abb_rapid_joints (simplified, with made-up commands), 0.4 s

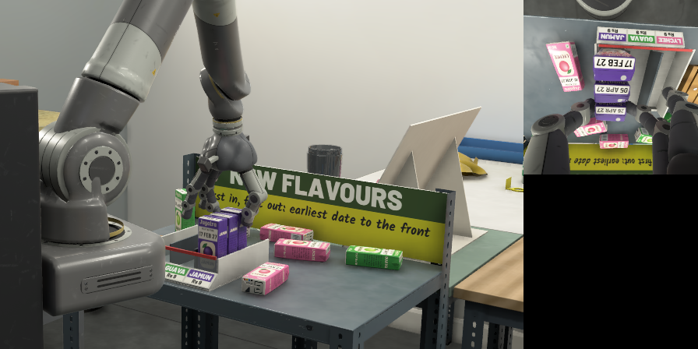R joints 0 27 33 113 -36 43 -71, 533 251 127, 14 7 -99, -32 95 3, 44, tips 0 -35 176, 30 95 176, 0 32 178, -30 95 176. Torso joints 884. Base. Camera -526 -1129 560, 62 76 -20, 78 -63 3
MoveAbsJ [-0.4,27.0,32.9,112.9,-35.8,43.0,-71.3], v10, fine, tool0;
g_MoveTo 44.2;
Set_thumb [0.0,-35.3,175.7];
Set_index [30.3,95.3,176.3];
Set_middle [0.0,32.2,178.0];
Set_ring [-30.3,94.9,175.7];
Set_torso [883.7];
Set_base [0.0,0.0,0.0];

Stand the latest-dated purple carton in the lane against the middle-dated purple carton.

MoveAbsJ [-0.7,27.3,32.6,113.1,-36.0,42.3,-70.7], v10, fine, tool0;
g_MoveTo 27.7;
Set_thumb [0.0,-32.8,175.2];
Set_index [30.3,96.0,175.9];
Set_middle [0.0,26.2,177.0];
Set_base [-0.1,0.0,0.0];
